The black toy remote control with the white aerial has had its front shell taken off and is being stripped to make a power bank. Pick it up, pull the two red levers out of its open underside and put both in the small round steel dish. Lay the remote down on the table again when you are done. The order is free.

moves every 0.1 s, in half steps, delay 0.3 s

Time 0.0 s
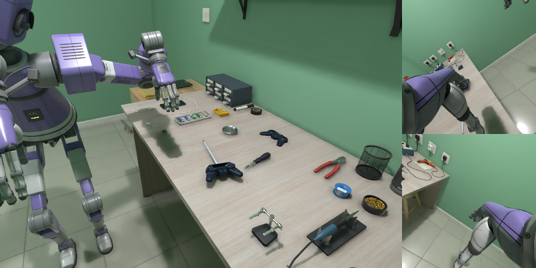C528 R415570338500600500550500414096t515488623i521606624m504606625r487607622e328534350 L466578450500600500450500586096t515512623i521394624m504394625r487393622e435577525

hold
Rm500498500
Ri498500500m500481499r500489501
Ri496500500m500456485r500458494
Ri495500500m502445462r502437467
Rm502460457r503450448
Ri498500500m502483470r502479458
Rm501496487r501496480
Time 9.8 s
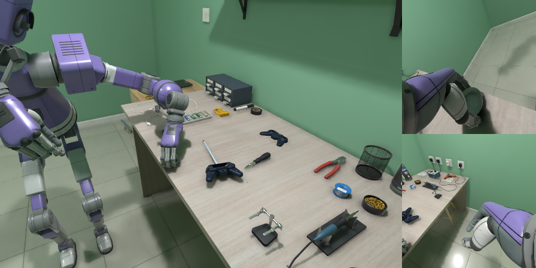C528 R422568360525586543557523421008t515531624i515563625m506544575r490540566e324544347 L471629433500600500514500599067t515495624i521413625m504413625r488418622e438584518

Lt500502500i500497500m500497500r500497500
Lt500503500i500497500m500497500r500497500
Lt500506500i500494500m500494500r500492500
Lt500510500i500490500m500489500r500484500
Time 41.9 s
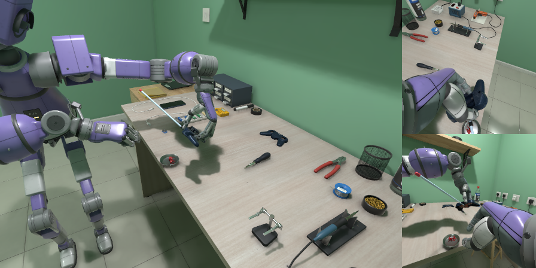C528 R446598415538579548593467482009t514530624i515564625m506544574r490540566e340578358 L495593420441578478421451537037t515482624i521436625m504424625r488424621e458562496

L538550489487548466500
L538556487487548466500
L536558489486544468500
L532560490488540468500
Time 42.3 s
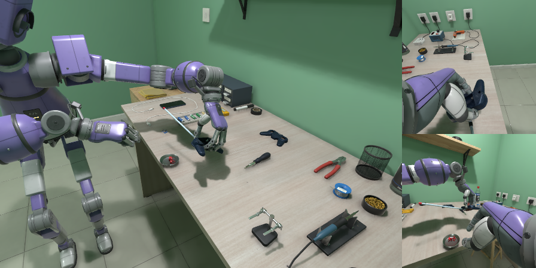C528 R446598415538579548593467482009t514530624i515564625m506544574r490540566e340578358 L504601417458590488431476568037t515482624i521436625m504424625r488424621e459568493

L525560491491532475500
L519552495495524481500
L510538497495514489500
L504530499
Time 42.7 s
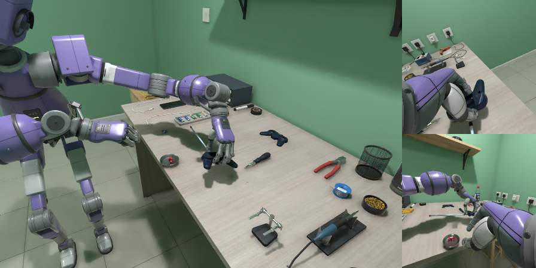C528 R446598415538579548593467482009t514530624i515564625m506544574r490540566e340578358 L514616414479597490457501590037t515482624i521436625m504424625r488424621e458578485

L502522500500502498500
L502516500
L500508500
L498504500t498476494i500506498m500512497r500504499
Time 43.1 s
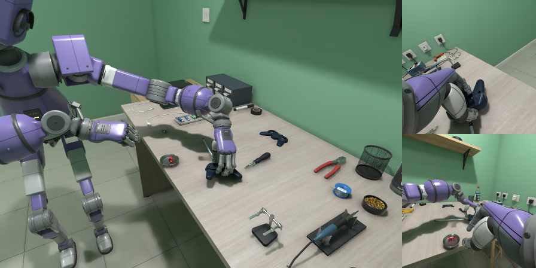C528 R446598415538579548593467482009t514530624i515564625m506544574r490540566e340578358 L516624413484598488466506594037t515482624i521436625m504424625r488424621e457581483

L500502500t499492499i500502500m500504499r500501500
L500502500t500501500i500499500m500499500r500499500
Lt500501500i500499500m500499500r500499500
Lt500501500i500498500m500498500r500498500
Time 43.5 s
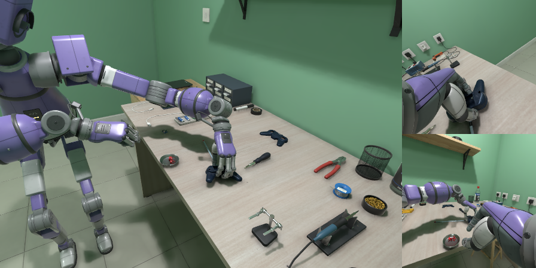C528 R446598415538579548593467482009t514530624i515564625m506544574r490540566e340578358 L516626414485598489466505594037t515482624i521436625m504424625r488424621e457582483

Lt500502500i500497500m500498500r500498500
Lt499505500i500492500m500495500r500494500
Lt499509500i500480500m500490500r500489500
Li500479500m500491500
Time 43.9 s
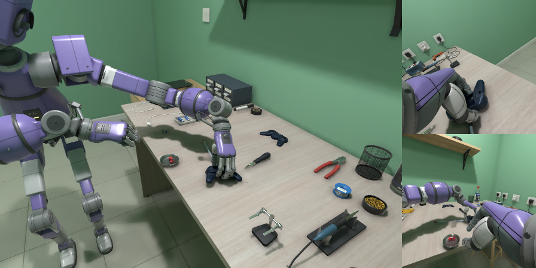C528 R446598415538579548593467482009t514530624i515564625m506544574r490540566e340578358 L516627414485598489466505594042t516485624i521434625m504422625r488422621e457582482

Lt500504500i500488500m500495500r500496500
Li500498500m500501500r500501500
Lt500499500
Lt500499500m500502500
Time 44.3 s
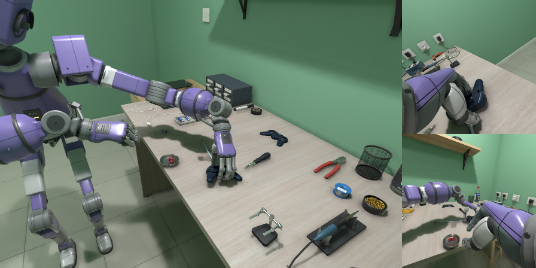C528 R446598415538579548593467482009t514530624i515564625m506544574r490540566e340578358 L516627414485598489466505594063t515492624i521416625m504413625r488412621e457582483

Lr500501500
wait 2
L500490500
L500480500
L498468502
L493458505500502500500t500503500i500497500m500497500r500497500
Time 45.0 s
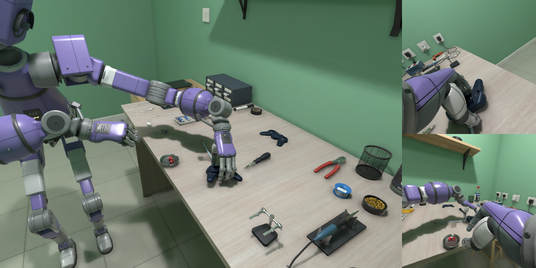C528 R446598415538579548593467482009t514530624i515564625m506544574r490540566e340578358 L516627414485598489466505594064t515493624i521414625m504414625r488413621e457582482

L482458514500506498500t500508500i500492500m500492500r500492500
L467466522503512496500t500514500i500487500m500487500r500488500
L449480531503518494500t500511500r500490500
L434494537503522492500r500494500
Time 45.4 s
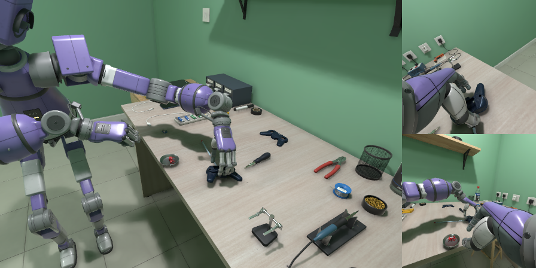C528 R446598415538579548593467482009t514530624i515564625m506544574r490540566e340578358 L515619414485598489467506594067t515494624i521412625m504412625r488412621e457578487

L426500542503526492500e472498571
L423504544503526492500e464526558
L425508546505526493500e459538549
L418508551505528491500e453540550
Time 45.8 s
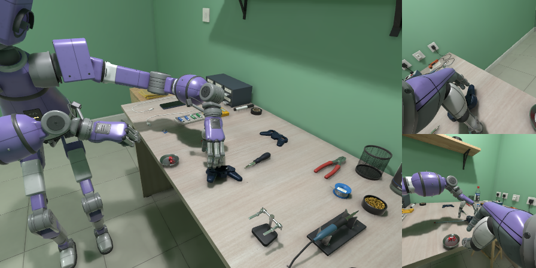C528 R446598415538579548593467482009t514530624i515564625m506544574r490540566e340578358 L503615422490599493482505598091t515507624i521400625m504400625r487400622e453575502

L420508552505528491500
L433506545505524493500
L449506533503518494500
L464506523503512496500
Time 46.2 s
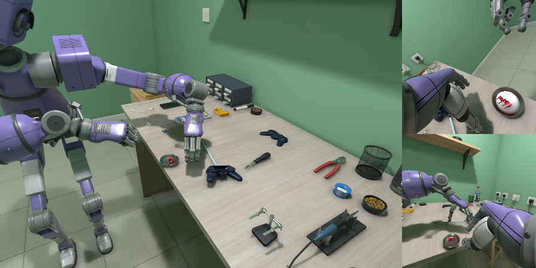C528 R446598415538579548593467482009t514530624i515564625m506544574r490540566e340578358 L488616430495600497499503600091t515507624i521400625m504400625r487400622e446581510

L482502514502506500500
L493500505
hold
hold
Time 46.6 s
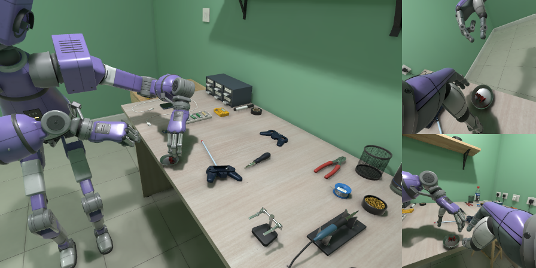C528 R446598415538579548593467482009t514530624i515564625m506544574r490540566e340578358 L476617438501600500514500599091t515507624i521400625m504400625r487400622e438587517

L500502500
L495504495
L489510488
L486516482500502500500
L483524479
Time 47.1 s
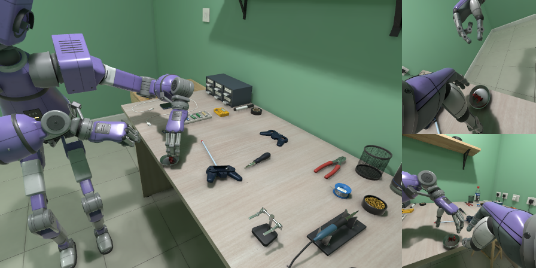C528 R446598415538579548593467482009t514530624i515564625m506544574r490540566e340578358 L475617439500600500514500599091t515507624i521400625m504400625r487400622e437587517

L485530480
L488532484
L493530491
L496528497
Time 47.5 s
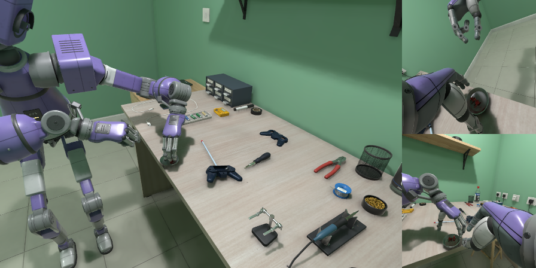C528 R446598415538579548593467482009t514530624i515564625m506544574r490540566e340578358 L472621435500600501515500599091t515507624i521400625m504400625r487400622e437588516

L498520500
L500512500
L500506500
hold
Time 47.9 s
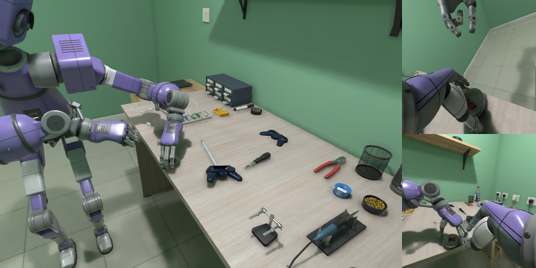C528 R446598415538579548593467482009t514530624i515564625m506544574r490540566e340578358 L471628433500600500515500599091t515507624i521400625m504400625r487400622e436590516

hold
Lt500497500i500503500m500503500r500503500
Lt500492500i500509500m500508500r500508500
Lt500488500i500512500m500512500r500512500
Lt500497500i500501500m500501500r500506500
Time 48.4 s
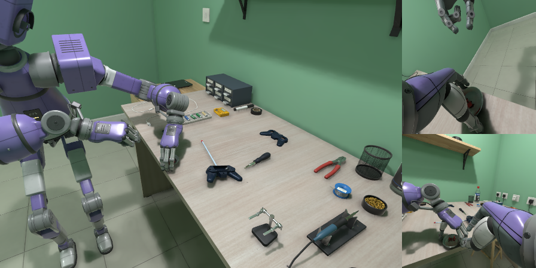C528 R446598415538579548593467482009t514530624i515564625m506544574r490540566e340578358 L471629433500600500515500599091t515506624i521400625m504400625r487400622e436591516

Lt500495500i500503500m500502500r500505500
Lt500499500m500503500r500502500
Lt500496500i500504500r500502500
Lt500499500i500501500m500501500r500501500
Lt500493500i500503500m500501500
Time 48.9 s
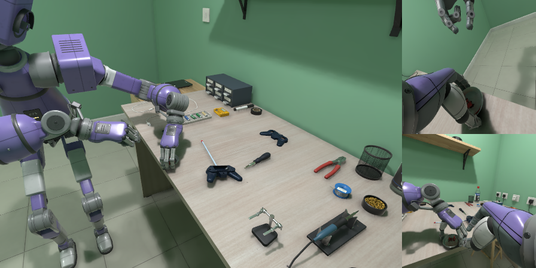C528 R446598415538579548593467482009t514530624i515564625m506544574r490540566e340578358 L471629433500600500515500599074t515498625i521409626m504408625r488410622e436591516

Lt501488500i500506500m500502500r500504500
Lt501487500i500507500m500503500
L500494500t501488500i500509500m500505500
L500486500t500490500r500503500
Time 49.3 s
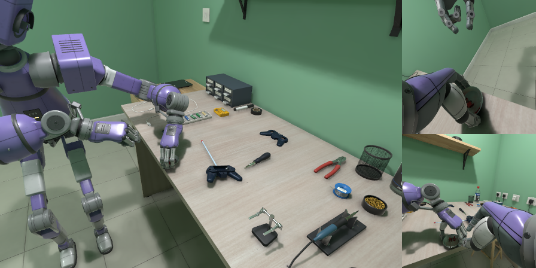C528 R446598415538579548593467482009t514530624i515564625m506544574r490540566e340578358 L471629433500600500515500599066t515493625i521412625m504412625r488413622e436591516

L500474500t500492500i499507500m500504500
L500468500t500493500i499505500m500502500
L500472500t500494500
L500482500i500504500
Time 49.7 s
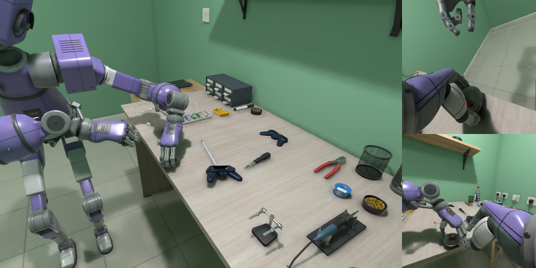C528 R446598415538579548593467482009t514530624i515564625m506544574r490540566e340578358 L471627433500600500515500599064t515492625i521413625m504413625r488417622e436590516

L500490500t500495499
hold
Lt500495500m500501500
Lt500496500i500503500
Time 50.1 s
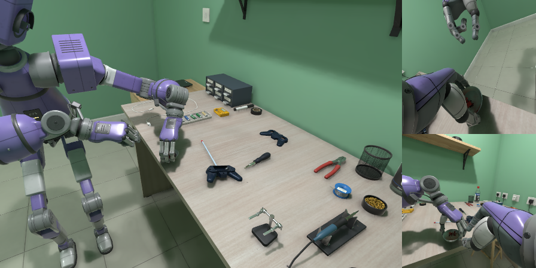C528 R446598415538579548593467482009t514530624i515564625m506544574r490540566e340578358 L471622433500600500515500599064t515493625i521413625m504413626r488418622e437589516

L502500500t500498500i500502500m500500499
L507494507500496500500
L514486514500492500500t500498500i500501500
L525476524500484500500t500498500
L538468535500478500500t500499500
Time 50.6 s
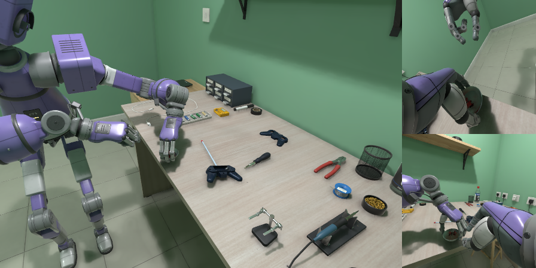C528 R446598415538579548593467482009t514530624i515564625m506544574r490540566e340578358 L471622433500600500515500599065t515493624i521413625m504413625r488418622e437588516

L550466547500470500500
L559470555502464500500
L566478562502460500500
L568488564500458500500
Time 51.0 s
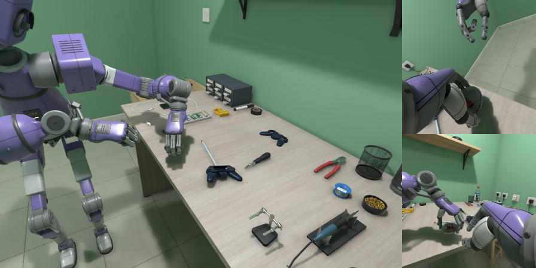C528 R446598415538579548593467482009t514530624i515564625m506544574r490540566e340578358 L476617438500600500504500600066t515494624i521413625m504413625r488418622e436588517

L570496566500456498500
L572500566502456498500
L572500564500458500500
L574500567500458500500
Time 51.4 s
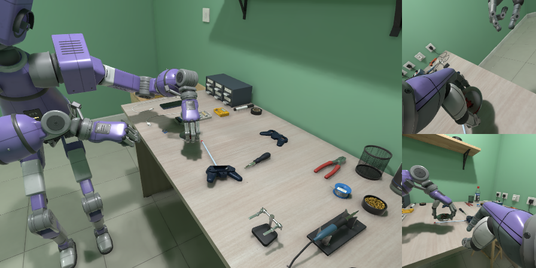C528 R446598415538579548593467482009t514530624i515564625m506544574r490540566e340578358 L490612451499600500475500597066t515494624i521413625m504413625r488418622e434588520

L572500566502458498500
L570500564502456498500
L570500564500456498500
L568504562500460498500
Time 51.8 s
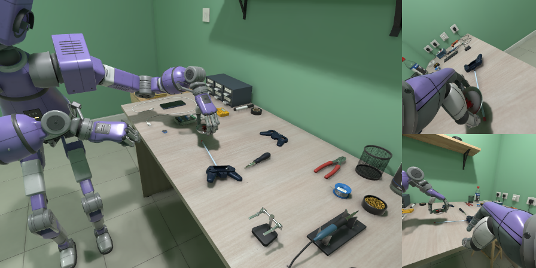C528 R446598415538579548593467482009t514530624i515564625m506544574r490540566e340578358 L506612467499600500444500583066t515494624i521413625m504413625r488418622e434588520

L563516559502462498500
L556526550502466498500
L545540540500472498500
L538550531500478498500
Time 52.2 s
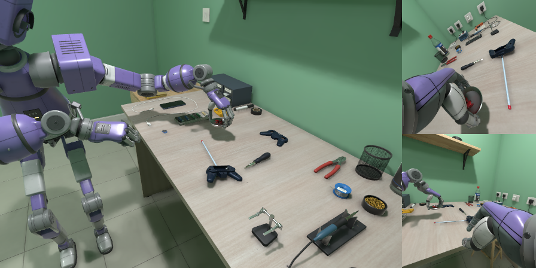C528 R446598415538579548593467482009t514530624i515564625m506544574r490540566e340578358 L523613483499600500418500558066t515494624i521413625m504413625r488418622e438584518

L527550522502486498500
L518544515502490498500
L509532507
L503524505500498500500
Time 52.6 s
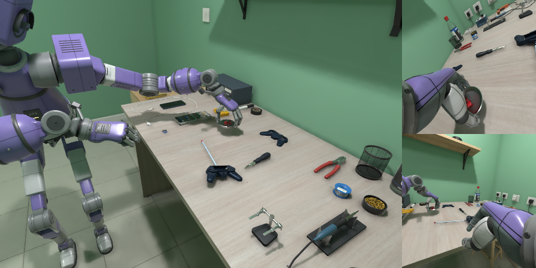C528 R446598415538579548593467482009t514530624i515564625m506544574r490540566e340578358 L532621491499600499409500542066t515494624i521413625m504413625r488418622e440584517

L502514502
L500508500t500499500i500501500
hold
Lt500501500i500499500m500499500r500499500
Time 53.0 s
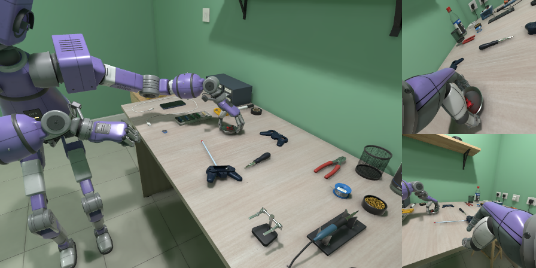C528 R446598415538579548593467482009t514530624i515564625m506544574r490540566e340578358 L534628493500600500407500537066t515494624i521413625m504413625r488418622e440585515

Lt500502500i500498500m500498500r500498500
Lt500502500i500497500m500497500r500497500
Lt500503500i500497500m500497500r500497500
Lt500506500i500495500m500495500r500491500
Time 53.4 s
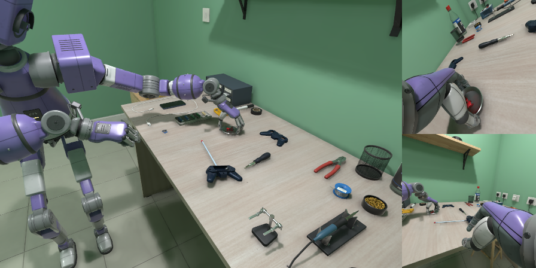C528 R446598415538579548593467482009t514530624i515564625m506544574r490540566e340578358 L534629493500600500407500537067t515494624i521412625m504413625r488418622e440586515

Lt500510500i500491500m500490500r500485500
Li500492500
Lr500492500
hold
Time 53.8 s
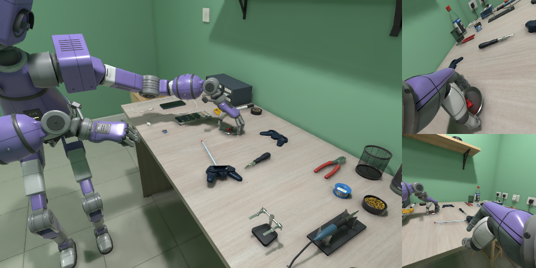C528 R446598415538579548593467482009t514530624i515564625m506544574r490540566e340578358 L534629493500600500407500537075t515498624i521408625m504409625r488413622e440586515

hold
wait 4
L500492500
L500480498
L496462497
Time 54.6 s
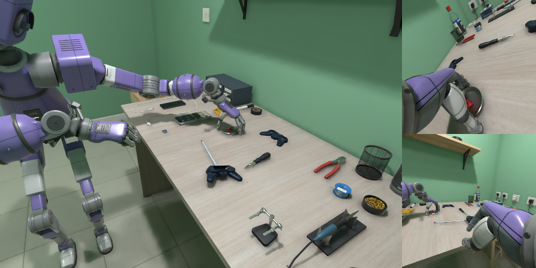C528 R446598415538579548593467482009t514530624i515564625m506544574r490540566e340578358 L534629493500600500407500537091t515506624i522400625m504400625r487399622e440586515

L493444493
L484428486
L475418478e496482516
L467418473e494484515
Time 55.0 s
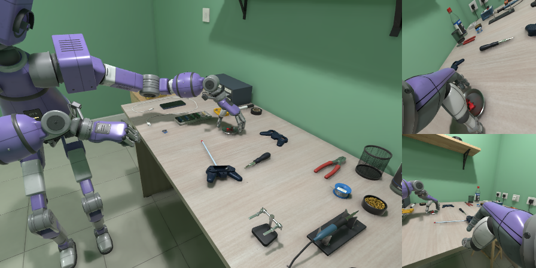C528 R446598415538579548593467482009t514530624i515564625m506544574r490540566e340578358 L534623493500600500407500537091t515506624i522400625m504400625r487399622e440584516

L465426473e496488512
L473446478
L484466486
L493484493500500500500
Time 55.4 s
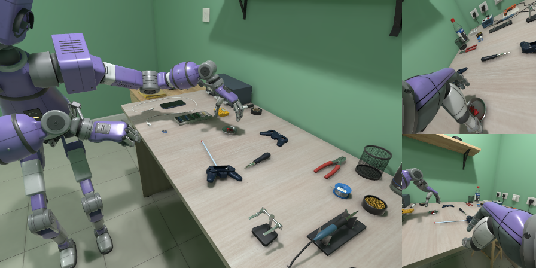C528 R446598415538579548593467482009t514530624i515564625m506544574r490540566e340578358 L529608488500600500407500537091t515506624i522400625m504400625r487399622e439581518

L498496498
hold
hold
hold
